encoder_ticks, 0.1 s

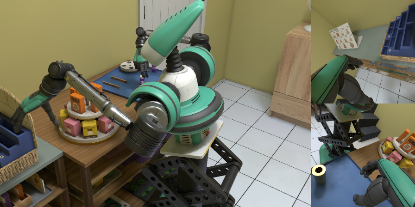R joints 98 79 -82 93 125 -103 -84, 408 -371 896, -17 -9 -98, -29 95 -4, 51, tips 15 13 125, 24 80 126, 7 80 126, -10 40 66, -21 39 59. L joints 73 123 -31 120 95 -82 44, 360 490 1088, -1 0 -100, -81 -59 1, 96, tips 15 12 123, 21 -106 124, 4 -106 125, -13 -107 122, -28 -104 102. Torso joints 165. Base. Camera -412 1175 1753, 38 -77 -52, -89 -45 2
3162,2943,1120,3109,3465,875,1097,51,15,13,125,24,80,126,7,80,126,-10,40,66,-21,39,59,2879,3447,1691,3419,3133,1112,2552,96,15,12,123,21,-106,124,4,-106,125,-13,-107,122,-28,-104,102,165,0,0,2048

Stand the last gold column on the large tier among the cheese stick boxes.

3144,3071,1128,3207,3488,957,1130,50,15,12,125,24,79,126,7,78,125,-10,41,65,-21,39,59,2879,3447,1690,3419,3132,1113,2553,96,15,12,123,21,-106,124,4,-106,125,-13,-107,122,-28,-104,102,165,0,0,2048
